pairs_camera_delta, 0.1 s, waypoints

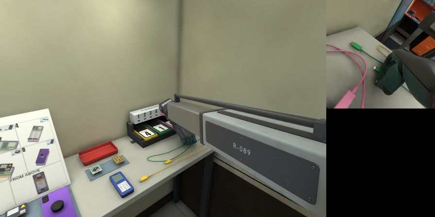R 131 187 898, 9 85 51, 72 30 -63, 0, tips 18 36 103, 19 60 103, 7 33 79, -8 29 71, -17 30 62. Base. Camera 1253, -1 -93 -36

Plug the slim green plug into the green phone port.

position x=+0 y=-23 z=-9 rotation rx=-0.1 ry=-3.3 rz=-1.2 thumb thumb_x=+0 thumb_y=+3 thumb_z=-2 index index_x=+1 index_y=-4 index_z=-1 middle middle_x=+0 middle_y=-1 middle_z=-4 ring ring_x=+0 ring_y=-1 ring_z=-5 little little_x=+1 little_y=+1 little_z=-4 | base forward=+0 left=+0 turn_left=+0.0
